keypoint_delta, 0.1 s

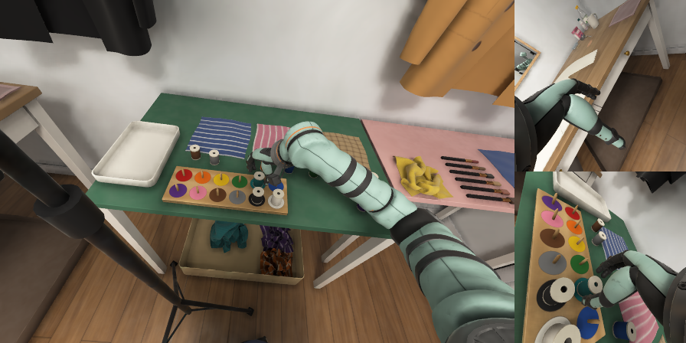R 51 431 361, 0 100 0, -66 0 75, 48, tips 13 9 105, 18 69 106, 3 69 106. L -590 319 -1, 0 100 0, 90 0 -44, 81, tips 13 10 103, 18 -89 104, 3 -89 105. Base. Head -20 32. Camera 486, 8 75 65, 99 -11 0

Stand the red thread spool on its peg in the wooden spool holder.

R499489500503499496498499503t500500500i500500500m500500500 B500500500 E500501
